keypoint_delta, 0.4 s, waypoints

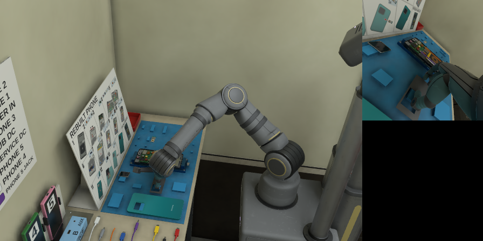R -52 922 953, -12 99 2, 18 0 98, 20, tips 14 16 91, 14 60 92, 6 37 58. Base. Camera 928, 2 57 82, 100 -3 0

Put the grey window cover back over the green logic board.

R500494500500500504499500495t499500499i500498499m500500500
